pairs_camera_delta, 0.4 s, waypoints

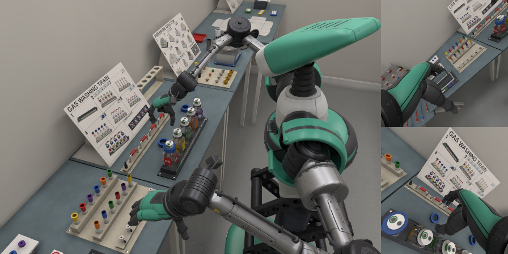R -112 -23 1231, 1 79 62, -95 -19 26, 64, tips 15 8 124, 24 86 126, 7 86 125, -10 40 66, -22 39 59. L -64 225 703, 3 79 62, 86 29 -41, 96, tips 15 12 123, 21 -106 124, 4 -106 125, -13 -107 122, -28 -104 102. Base. Camera 908, -2 -79 -62

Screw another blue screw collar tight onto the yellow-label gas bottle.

R: position x=-9 y=+7 z=+56 rotation rx=-1.1 ry=-26.4 rz=-20.9 grip=-1 thumb thumb_x=-1 thumb_y=+0 thumb_z=+0 index index_x=+0 index_y=+0 index_z=+0 middle middle_x=+0 middle_y=+0 middle_z=+0 ring ring_x=+0 ring_y=+0 ring_z=+0 little little_x=+0 little_y=+0 little_z=+0 | L: position x=+0 y=+0 z=+0 rotation rx=+0.0 ry=-0.2 rz=-0.1 | base forward=+0 left=+0 turn_left=+0.0
